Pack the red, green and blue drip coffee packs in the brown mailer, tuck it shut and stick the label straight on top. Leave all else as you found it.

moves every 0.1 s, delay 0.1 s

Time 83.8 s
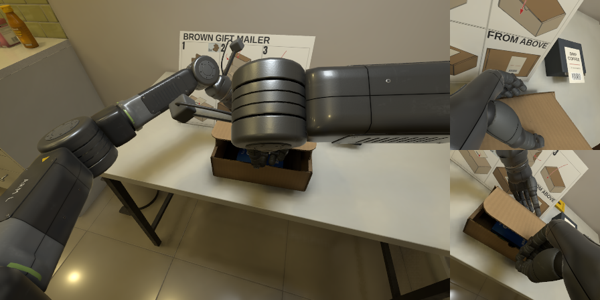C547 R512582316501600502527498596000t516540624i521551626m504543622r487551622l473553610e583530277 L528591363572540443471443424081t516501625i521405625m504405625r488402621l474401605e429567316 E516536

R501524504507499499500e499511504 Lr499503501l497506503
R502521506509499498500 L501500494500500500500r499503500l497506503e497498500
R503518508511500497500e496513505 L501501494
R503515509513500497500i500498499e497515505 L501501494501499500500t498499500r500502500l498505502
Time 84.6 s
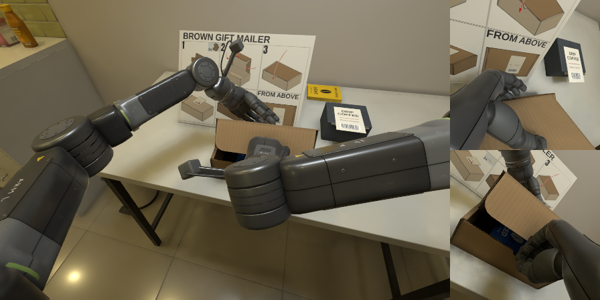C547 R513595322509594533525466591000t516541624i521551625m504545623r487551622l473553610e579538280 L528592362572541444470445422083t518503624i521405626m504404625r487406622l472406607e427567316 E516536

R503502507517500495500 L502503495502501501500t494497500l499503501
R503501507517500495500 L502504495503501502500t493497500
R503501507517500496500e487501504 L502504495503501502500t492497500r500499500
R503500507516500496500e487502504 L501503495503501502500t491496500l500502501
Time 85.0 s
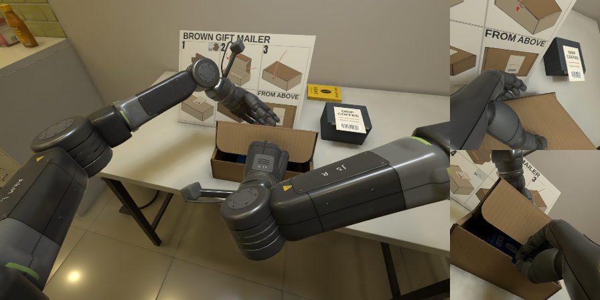C547 R514596325514585550523448582000t516541624i521551625m504545622r487551622l473553610e576539282 L528592361571543444470447421084t518504624i521405626m504404625r487405622l472407608e427567316 E516536

R502499506514500497500e489503504
R502500505510500498500 L501504496t491495500l500502500
R502499503506500499500 Lt491495500l499500500
L501502496t490495500
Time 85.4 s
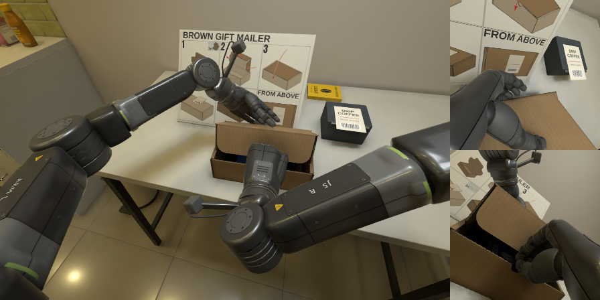C547 R515596328517575564520434572000t516541624i521551625m504546623r487551622l473553610e571540283 L527592361570545444470448420083t517503624i521405626m504404625r487404622l473407608e427566315 E516536

Ll499499499
Ll499498499
Lt491496499
Rt500503499 Lt491496499
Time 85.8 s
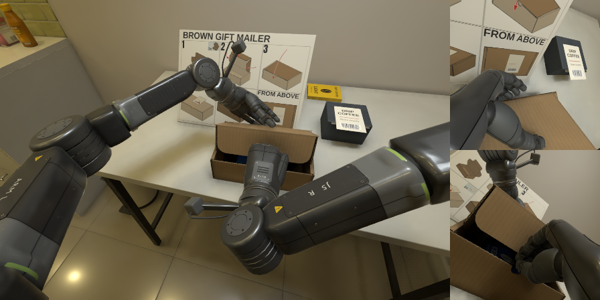C547 R515596328517575564520434572000t516541624i521551625m504546623r487551622l473553610e571540283 L528592360570544444470447420082t516502624i521405626m504404625r487404622l473405607e427566315 E516536

R501499500502499499500 L501502497502500501500t490496499l499498499
R503499500506498498500 L501503498502498501500l499497499
R504499500509497498500 L501503498503498501500
R504499499511498498500 L501505497505500502500t491495500l499497498
R503498499509500498500i500499500 L501505496506502503500l500499500
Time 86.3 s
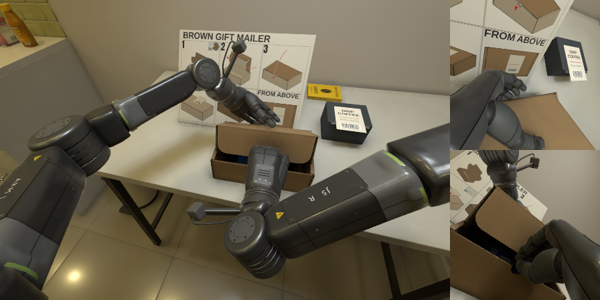C547 R516596328517569570516428567000t516540624i521550625m504546623r487551622l473553610e570541283 L528592361571546446471449419082t515502624i521405626m504404625r487404622l472403606e426566316 E516536

R502498500t500503499 L501507495507503504500
L501507495507503504500t489494500
Ri500501500 L501508494507503504500
Rt500503499 L502509493507503504500t486494500
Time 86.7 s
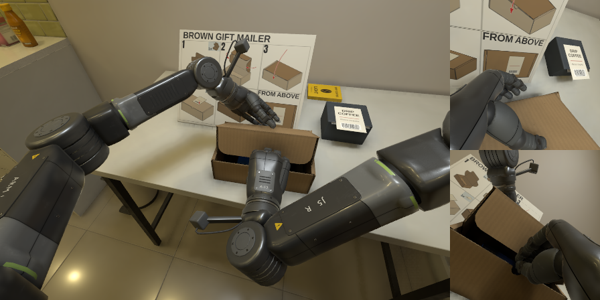C547 R516596328518565574515424563000t515539624i521549625m504546623r488550621l473553610e569542284 L528592361567552447471453417083t519503624i521405626m504404625r487404622l472403606e427565316 E516536

R501495500 L502510493507503504500t485494500l500501500
R501495499 L502511493507503504500t483493500
R500495498 L502511493508503504500t481492499
R500494497501500501500t500503498 L502512493508503504500t480492499i500499500r500499500l501501501
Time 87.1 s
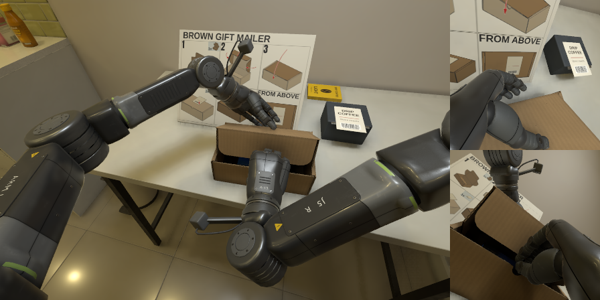C547 R516597327519565574515424563000t515539624i521548624m504545622r488550621l473553610e569542284 L528593360564557448469456415083t522503625i521405626m504404625r487404622l472404606e427564316 E516536

R499494496500500501500i501503501 L501512494508502504500t479493499
R500497496498500501500t499502499e500496499 L500507498508502504500t485496499i500499500m500499500l501500500
R499497496498500501500 L500508498508502504500r500499500l499498499
R499496495498500501500 L500508498507503504500t487498498i500499500m500498500r500498500l499497499
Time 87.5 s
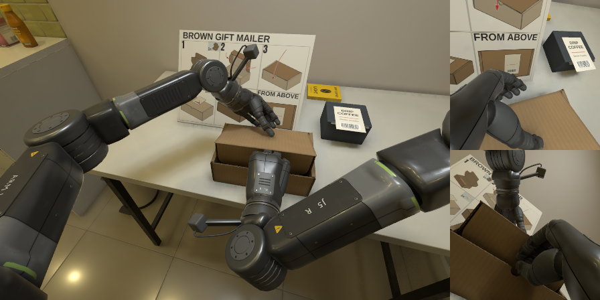C547 R515596326518566573516425564000t515539623i522550625m504545622r487551622l473553610e569542284 L528595359560563450469461413082t513501625i521404626m504404625r487404622l473405607e426563316 E516536

R499495494498500501500t499503499i499500500 L500509497507502504500
R500494493498500501500 L500508497507502504500t491499499i500498500m500498500l500498499
R499494491498500501500 L500506497508503504500t495500499
R498494489498500500500i500499500 L500504498508503504500t497501500m500498500r500499500
